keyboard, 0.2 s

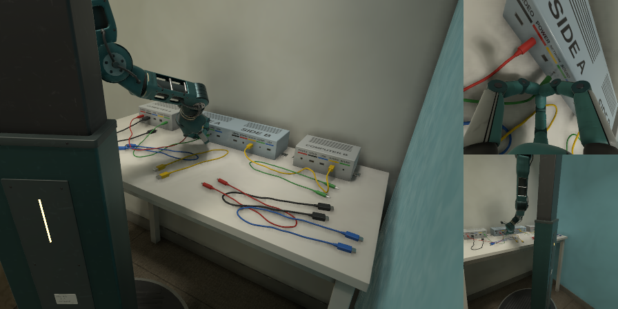R -82 416 1026, 34 73 59, 94 -29 -17, 1, tips 0 -10 137, 5 3 135, -9 5 138. Base. Camera 454, 2 43 90, 100 -5 0

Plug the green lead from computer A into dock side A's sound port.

> d2 w3 x1
